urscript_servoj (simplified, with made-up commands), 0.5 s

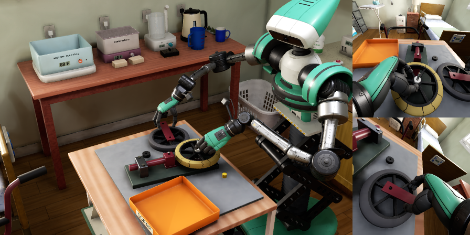R joints 61 51 -59 104 41 -68 54, 585 -200 73, 2 7 -100, 100 -6 2, 50, tips 15 14 125, 23 80 126, 6 80 125, -10 40 66, -22 40 59. L joints 40 45 -48 126 19 -69 100, 514 60 114, 26 -59 -77, -92 -40 0, 23, tips 15 -20 125, 16 -73 126, 6 -44 74, -10 -40 66, -22 -39 59. Torso joints 220. Base. Camera 1032 1345 1053, -26 -82 -50, -95 32 -2
right: servoj([1.0654, 0.8941, -1.0215, 1.8074, 0.7129, -1.1911, 0.9386])
right: rq_move(121)
right: set_thumb([0.015, 0.014, 0.125])
right: set_index([0.023, 0.080, 0.126])
right: set_middle([0.006, 0.080, 0.125])
right: set_ring([-0.010, 0.040, 0.066])
right: set_little([-0.022, 0.040, 0.059])
left: servoj([0.7024, 0.7774, -0.8317, 2.2038, 0.3260, -1.1974, 1.7504])
left: rq_move(193)
left: set_thumb([0.015, -0.020, 0.125])
left: set_index([0.016, -0.073, 0.126])
left: set_middle([0.006, -0.044, 0.074])
left: set_ring([-0.010, -0.040, 0.066])
left: set_little([-0.022, -0.039, 0.059])
set_torso([0.220])
set_base([0.000, 0.000, 0.0000])

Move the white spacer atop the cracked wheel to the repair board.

right: servoj([1.0939, 0.8645, -1.0413, 1.7996, 0.6883, -1.2580, 0.9229])
right: rq_move(122)
right: set_ring([-0.010, 0.040, 0.065])
right: set_little([-0.021, 0.039, 0.059])
left: rq_move(194)
left: set_ring([-0.010, -0.040, 0.065])
left: set_little([-0.021, -0.039, 0.059])
set_base([0.000, 0.000, -0.0003])
